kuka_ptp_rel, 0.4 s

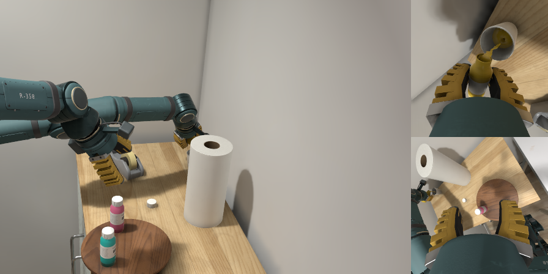R joints 23 14 54 118 -58 41 -92, 522 -69 1179, 56 13 -82, -33 -87 -37, 62. L joints -7 79 -65 30 15 56 108, 810 362 989, 31 51 -80, -82 -28 -49, 31. Torso joints 115. Camera 391 -936 1725, 30 83 -47, 95 -29 10

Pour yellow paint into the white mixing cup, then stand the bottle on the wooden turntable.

R: GRIP(60.7)
L: PTP_REL {A1 -0.51, A2 -2.35, A3 2.84, A4 4.52, A5 2.44, A6 -3.94, A7 -1.56}
L: GRIP(0.1)
